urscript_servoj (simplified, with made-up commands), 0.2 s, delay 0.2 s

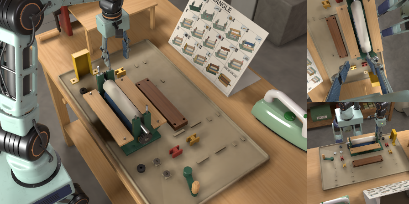R joints -35 14 -10 100 3 65 114, 440 199 234, 1 1 -100, -100 1 -1, 64. Torso joints 368. Base. Camera -9 -695 1112, 37 55 -75, 83 -56 0
servoj([-0.6022, 0.2429, -0.1795, 1.7483, 0.0516, 1.1423, 1.9828])
rq_move(136)
set_torso([0.368])
set_base([0.000, 0.000, 0.0000])

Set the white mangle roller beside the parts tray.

servoj([-0.5238, 0.0775, -0.2292, 1.9734, 0.0208, 1.0905, 1.8613])
